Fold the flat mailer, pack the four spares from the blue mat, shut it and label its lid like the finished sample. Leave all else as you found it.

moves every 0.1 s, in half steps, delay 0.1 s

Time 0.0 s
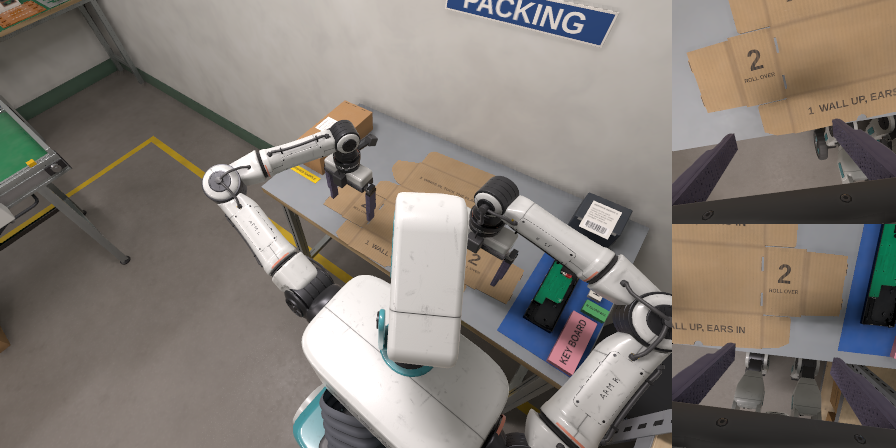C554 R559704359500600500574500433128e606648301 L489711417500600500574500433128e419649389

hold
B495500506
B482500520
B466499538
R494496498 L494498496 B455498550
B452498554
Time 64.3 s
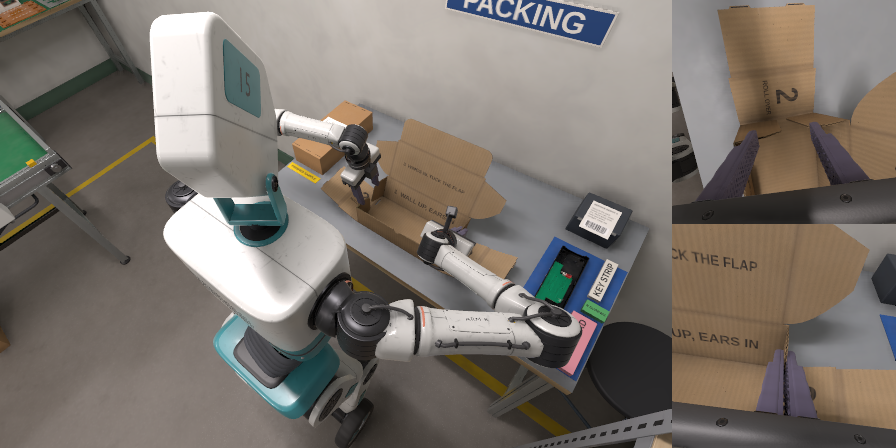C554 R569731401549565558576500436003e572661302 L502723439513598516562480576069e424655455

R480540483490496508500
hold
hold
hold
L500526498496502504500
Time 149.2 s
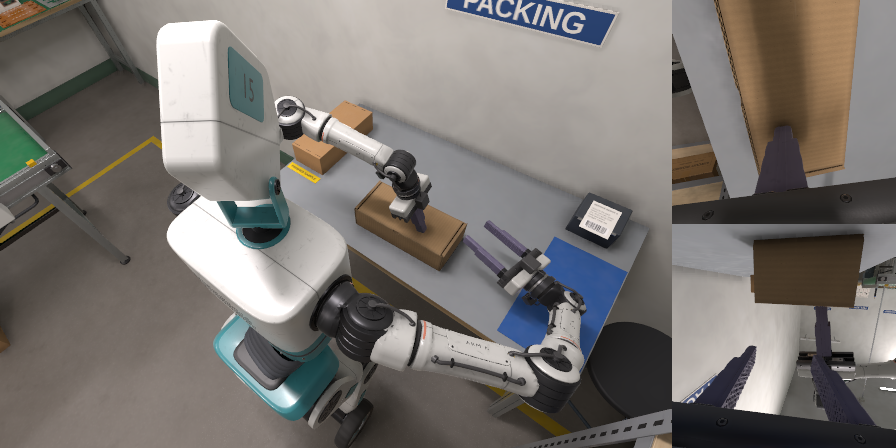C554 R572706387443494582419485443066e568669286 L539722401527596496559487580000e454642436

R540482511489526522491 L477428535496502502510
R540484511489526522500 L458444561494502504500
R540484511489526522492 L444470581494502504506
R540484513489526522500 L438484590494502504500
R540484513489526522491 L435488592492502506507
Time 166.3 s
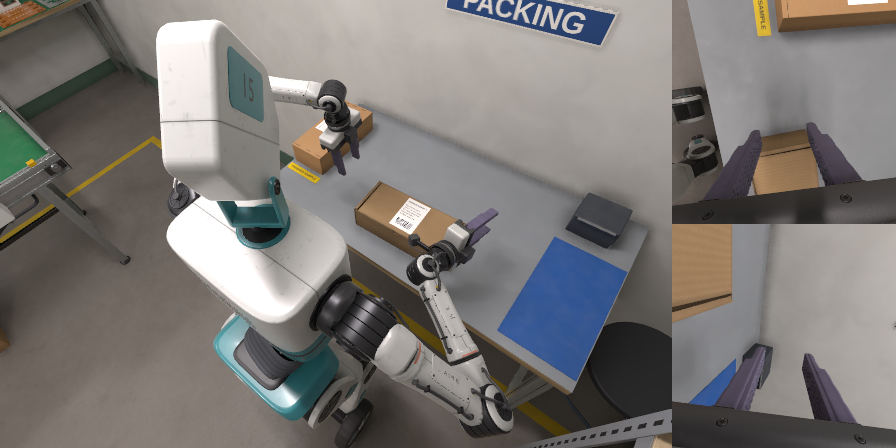C554 R580702391576520562513402516051e549702278 L488700449509599511562486577060e409628454

done
